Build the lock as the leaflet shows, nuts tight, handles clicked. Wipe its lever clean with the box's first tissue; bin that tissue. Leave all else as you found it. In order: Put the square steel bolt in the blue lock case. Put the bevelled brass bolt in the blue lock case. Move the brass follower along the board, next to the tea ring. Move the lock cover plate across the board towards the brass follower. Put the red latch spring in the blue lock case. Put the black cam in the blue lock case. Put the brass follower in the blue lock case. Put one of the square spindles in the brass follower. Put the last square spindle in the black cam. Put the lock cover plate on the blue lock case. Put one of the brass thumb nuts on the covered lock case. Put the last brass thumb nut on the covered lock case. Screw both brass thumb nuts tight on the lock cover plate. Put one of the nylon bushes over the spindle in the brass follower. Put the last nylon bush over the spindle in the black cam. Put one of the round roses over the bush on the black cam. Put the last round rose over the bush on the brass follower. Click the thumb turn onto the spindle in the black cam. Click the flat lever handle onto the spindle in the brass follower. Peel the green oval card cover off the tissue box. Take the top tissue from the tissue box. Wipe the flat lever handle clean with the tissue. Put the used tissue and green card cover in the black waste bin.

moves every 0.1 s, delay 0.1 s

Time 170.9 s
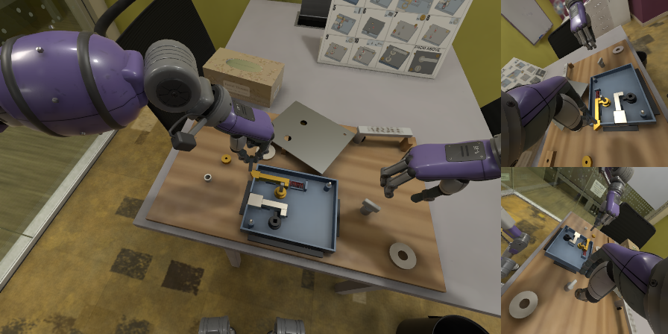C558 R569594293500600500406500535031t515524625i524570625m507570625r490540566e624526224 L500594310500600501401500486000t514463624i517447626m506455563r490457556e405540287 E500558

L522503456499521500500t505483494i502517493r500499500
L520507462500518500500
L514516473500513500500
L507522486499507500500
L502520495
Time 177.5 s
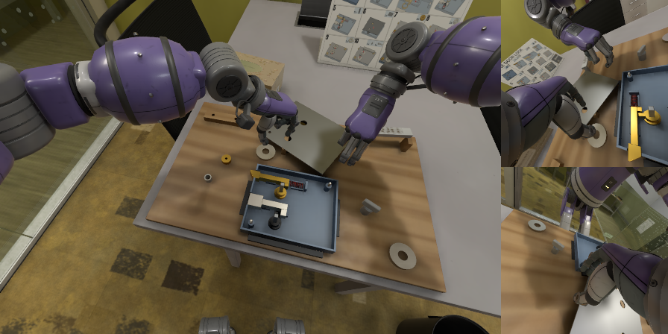C558 R558606327498600498441497419046t515516625i524577625m507577625r490540566e593537286 L514603337503600500410503456029t515484624i516423625m507456574r490460566e424545295 E500558

R500507501 L503500551501480501500e530498509
L503501548501481501500
L502508539501485501500
L501515526501490501500
L501516512501495500500
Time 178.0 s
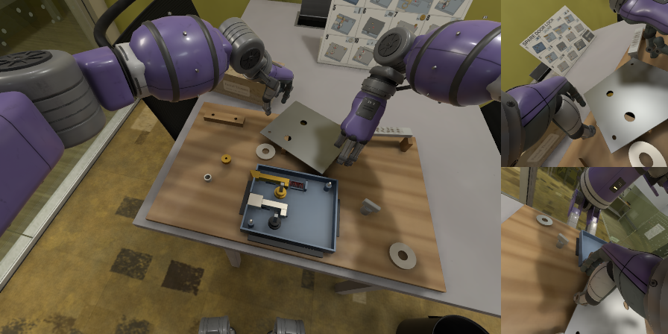C558 R558609328499600499445498416046t515516625i524577625m507577625r490540566e590538288 L515604363501600501430501428029t515484624i516423625m507456574r490460566e440545299 E500558

R500500500 L501514504
L500508501
hold
hold
hold
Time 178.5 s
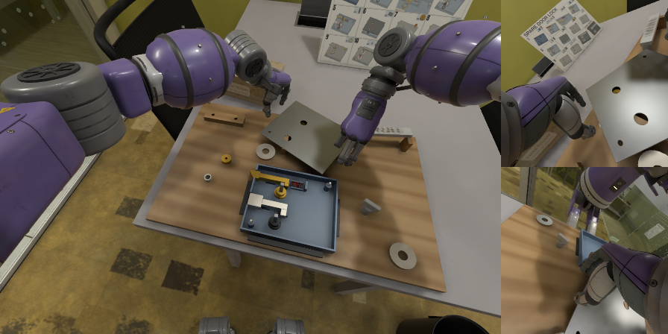C558 R558610328499600499445498416046t515516625i524577625m507577625r490540566e590538288 L515609367501600502434502425029t515484624i516423625m507456574r490460566e444548299 E500558

hold
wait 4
R500505500 L500505500
R499510501500501500500 L500510499
R499514501500502500500 L501514499499499500500
R499514501500502500500 L501514499
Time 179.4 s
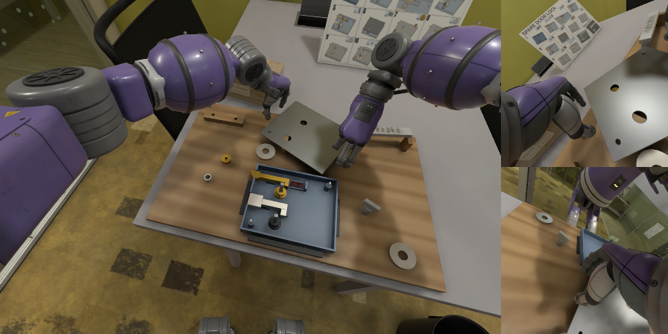C558 R558612328499600499444498417046t515516625i524577625m507577625r490540566e590539288 L515612366501600501434502425029t515484624i516423625m507456574r490460566e444549299 E500558

R498510502 L502510498
R497504503 L503505497
R496501503 L503501497
R496500503 L503500497
R497500503 L503500497
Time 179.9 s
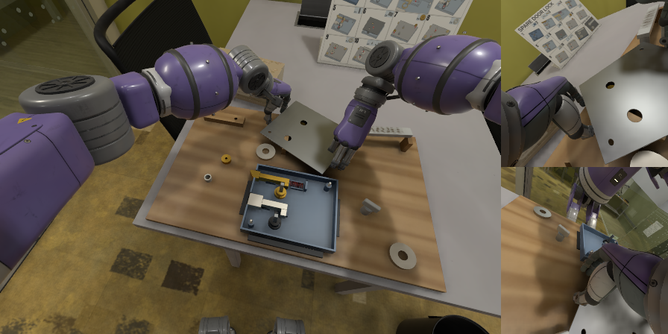C558 R556616329499600498443498418047t516516625i524577625m507577625r490540566e587542289 L516616365501600501434501425029t514483624i515423625m507456574r490460566e445551298 E500558

R497500503m499500500 L504500497500500500500
hold
Rt496499499 Lt503501501i500500501
Lt504501501
Rt495499500m498499500 Lt505501501
R497499502t495498500 L503499498i501501500
R497497501t495498500m498498500 L503498498t506501500
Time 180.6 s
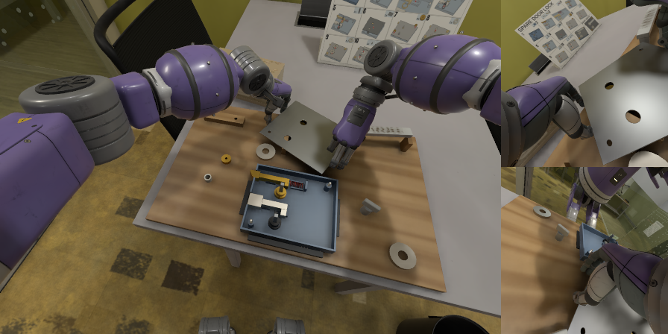C558 R556616330500600498443498418046t517517624i524577625m507578625r490540566e586542289 L516616365501600501435501424030t512484625i514422626m507456574r490460566e445551298 E500558

R496496501t495498500 L502497497t507501500i502501499
R494495500t495498500 L500495496
R491493499t495499500 L498494495t507500500e491494501
R491491498 L498492494t507500500
R492490498t494499499 L499491493
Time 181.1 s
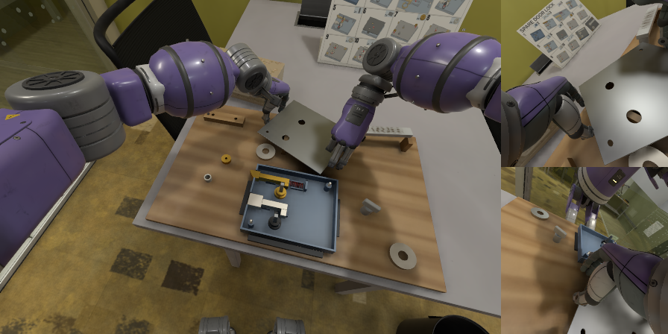C558 R554614329500600498443498418047t516516624i524577625m506577626r490540566e587541289 L514614364500600501435501424030t513484624i515423625m507456574r490460566e443550298 E500558

R494491499 L501491494t507500500
R495492500 L502492495500500499500
Rt494499500m499499499 Lt507499500i501500501
R497497501 Lt508499500
L505498497
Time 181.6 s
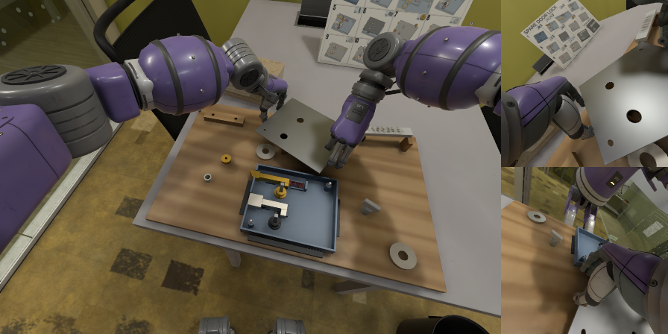C558 R553611328500600498443498418047t515516624i524577625m506577625r490540566e589540288 L513611363501600502435502424030t514484624i515423625m507456574r490460566e439548298 E500558

hold
Li501500500
hold
Lt508499501
Lt509499501
Li502499500
Lt509499500
hold
Rm498499500
R497497502t493500499 Lt508499499i500500499
R497495502 L505496496
R496491502m499499500 L505492496
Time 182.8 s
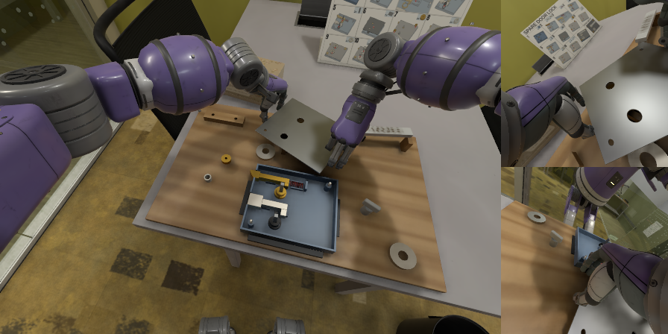C558 R553611327500600498443498418047t515516624i524577625m506577625r490540566e589540288 L513611363500600502435502424030t515484625i516422625m507456574r490460566e439548298 E500558

R496486502t494500500e501491501 L505486497
R496482501e502488501 L505482496
R496483498501499501500 L503483491500499499500i500500501
R496485494501497501500 L501485485500497499500
R495489488500495501500 L498490475499495499500
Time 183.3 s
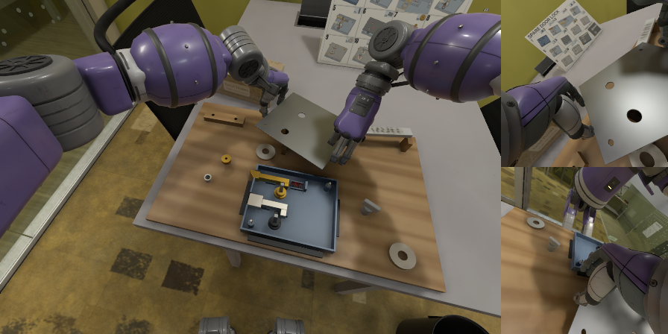C558 R553605327500600498444498417046t515516625i524577625m506577625r490540566e591536287 L512605362501600502435502424030t515484624i515423625m507456574r490460566e436545299 E500558

R494494482500493501500 L496495468499493499500
R494497480501492501500 L495498465500492499500
R495498480501492501500 L495498464500492500500t509499501i501499500e481502494
R494498481500493501500 L495498464499492500500e484501494
R494498481500493501500t494500499 L495498464499492499500e487504494
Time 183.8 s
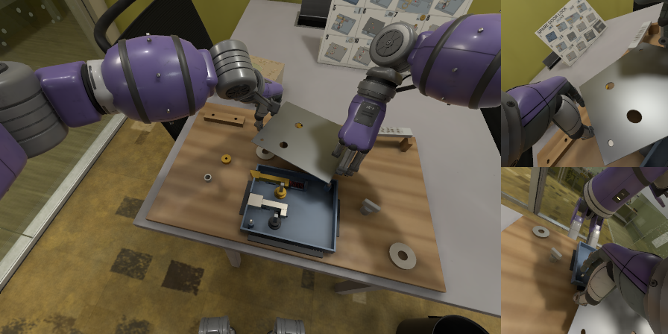C558 R552603317500600499454499411046t515516625i524577625m506577625r490540566e597535283 L508603347500600502445502416030t514484624i515423626m507456574r490460566e425546296 E500558

R494498480500492501500 L495498464499493499500t510498500e487505493
R493498480500492501500 L495499464499493499500e490506494
R493498481500492501500 L495498465500492499500e492506494
R493498481500492500500 L496499464500492500500e494507495
R493498480500492500500 L496499464499492500500e496507496
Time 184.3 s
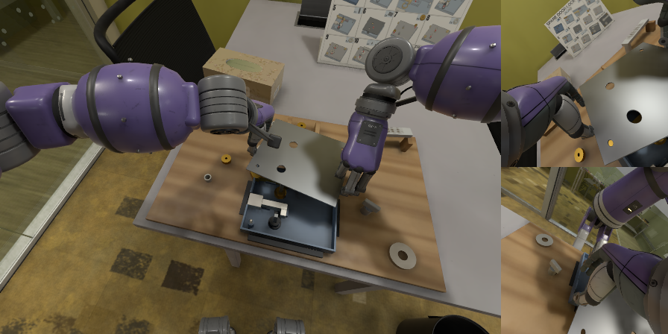C558 R551603305500600498468498405046t515516624i524577625m506577625r490540566e601534280 L502603329500600502458502409030t514484625i515423626m507456574r490460566e417549292 E500558

R493498480500492501500t493499499 L496499465499492499500t511498500
R492498481500492501500 L496498464500492499500t511498499
R492499481500493501500e502496499 L496498465500493499500
R492500482500493501500e502496499 L497500467499493499500
R493501485500494501500 L498502473499494500500
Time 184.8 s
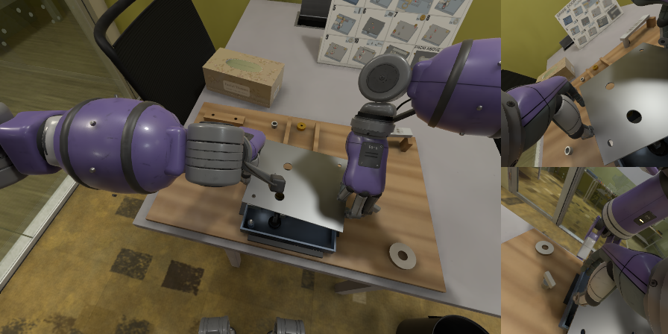C558 R549603294501600498481498402046t516516624i524577625m506577625r490540566e603533278 L498603310500600502471502404030t514484624i515422626m507456574r490460566e414553288 E500558

R494504491500496501500 L501504483500496500500t511498500
R495506497 L503505492t512498500
Rt492500500 L504503497
hold
hold
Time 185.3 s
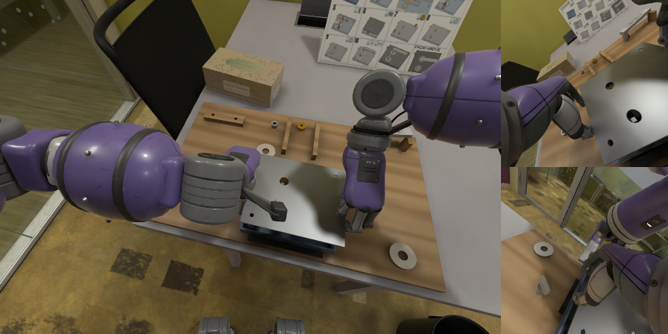C558 R548605290501600498487498401046t516516624i524577625m506577625r490540566e603534277 L496605303499600502477502403030t514484624i515422626m507456574r490460566e415557287 E500558

Li501500499
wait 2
Lt513498500i501500500
hold
Rt491499499 Li501500501
hold
Rm498499499
Rt491500499
hold
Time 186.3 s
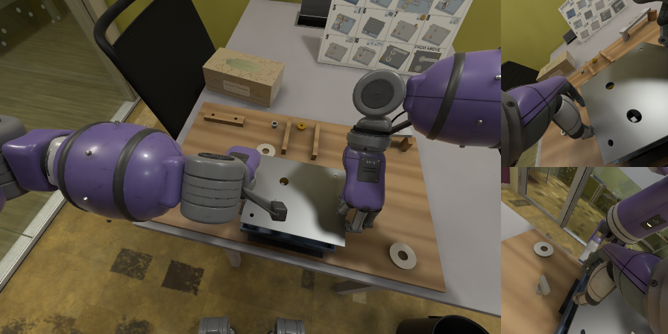C558 R548605290501600498487498401047t515516625i524577625m506577625r490540566e603534277 L496605303499600502477502403030t515484624i515423625m507456574r490460566e415557287 E500558

R495500501501499501500 L504499498
R494502501502499501500 L503501498501499499500t513498500
R494506501 L503504499
R495508501 L504507499e503502500
R496510500 L505509499t514497500e503503500
R496510500m499499500 L505509499e503505499
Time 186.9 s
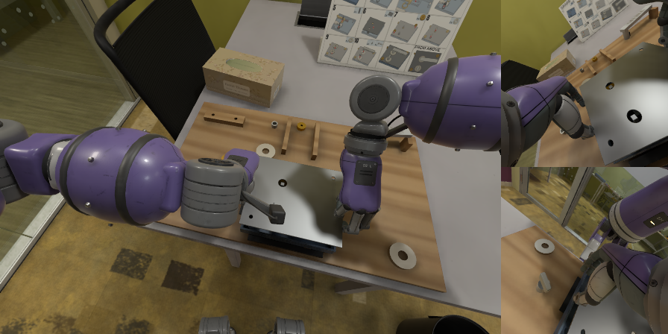C558 R548608290501600499488499401046t515516624i524577625m506577625r490540566e602535278 L495608303499600503478502403030t515484625i515423625m507456574r490460566e415558286 E500558

R496507501 L505507499e503505500
R495504501 L504505499
R495502500t491500499 Lt513497499
Rm498499500
hold
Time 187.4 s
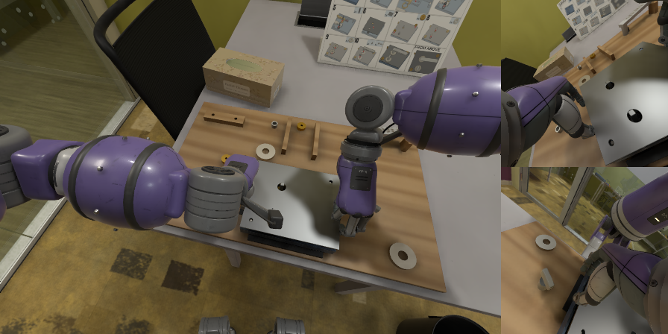C558 R548612290501600499488499401047t515516624i524577625m506577625r490540566e602537278 L495612303499600503478502403030t515484625i515423625m507456574r490460566e415559286 E500558

Lt512497499
hold
Rm499499500
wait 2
Lt511497500i500500499
Rm498500500 Li499500500
hold
Li500500501
L505499499i501500500
R495501501m499500500 L505501499
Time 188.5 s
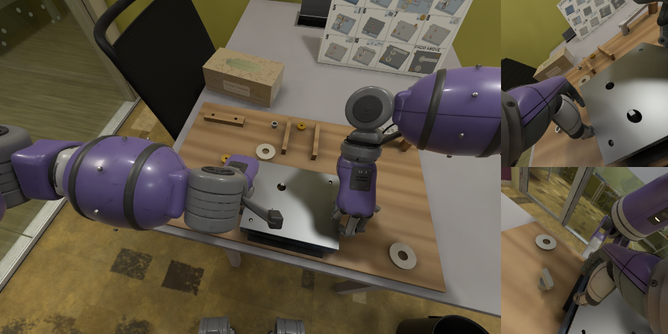C558 R548612290500600499488499401047t515516624i524577625m506577625r490540566e602537278 L495612303499600503477503403030t515484624i514423626m507456574r490460566e415559286 E500558

R495503501 L504503500500500498500
R495505501 L504505500t511496500
R495506501 L504506499
R496507500t491501499 L505505499
R496508500 L505503499i501500500
